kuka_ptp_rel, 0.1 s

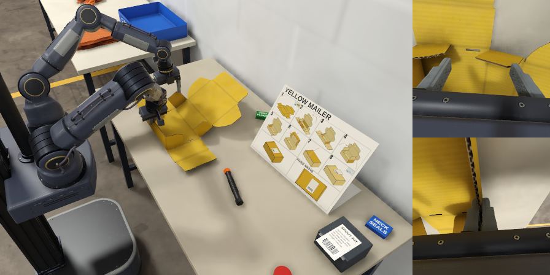R joints -1 55 22 99 -26 30 -54, 459 33 56, -1 42 -91, -100 -2 0, 3. L joints 1 55 17 71 -38 62 -60, 592 135 101, 4 0 -100, 100 1 4, 90. Torso joints 505. Base. Camera 132 -1071 972, 36 65 -67, 88 -48 0

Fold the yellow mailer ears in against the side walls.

R: PTP_REL {A1 0.02, A2 0.04, A3 0.02, A4 -0.08, A5 0.01, A6 0.06, A7 -0.03}
R: GRIP(0.0)
L: PTP_REL {A1 0.06, A2 -1.45, A3 -0.22, A4 3.51, A5 -0.21, A6 -1.65, A7 1.34}
L: GRIP(88.3)
